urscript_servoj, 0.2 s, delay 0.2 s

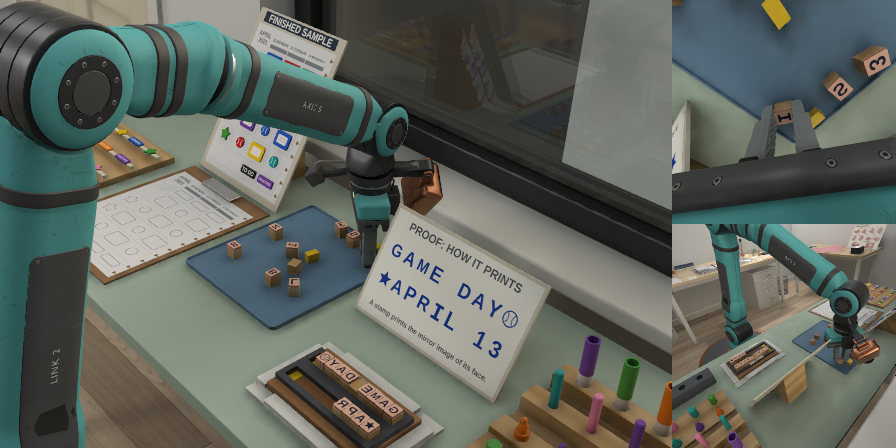R joints 8 9 110 0 60 45, 698 -89 768, 1 0 -100, 79 61 1, 19. Camera -314 -647 1536, 72 44 -53, 53 -85 2
servoj([0.1384, 0.1553, 1.9210, 0.0002, 1.0545, 0.7802])
rq_move(212)

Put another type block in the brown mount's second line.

servoj([0.1382, 0.1380, 1.8906, 0.0003, 1.1020, 0.7806])
rq_move(255)
